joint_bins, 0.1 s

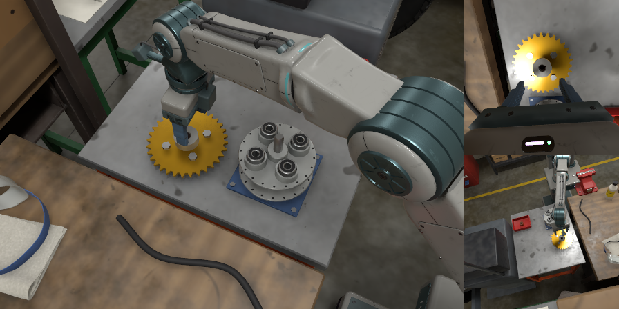R joints 11 42 -7 66 7 69 -22, 677 -160 66, 6 2 -100, 6 -100 -2, 72. Torso joints 435. Camera 383 213 702, 26 -46 -85, -90 -44 -4

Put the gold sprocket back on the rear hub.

127 132 127 122 127 131 130 167 128
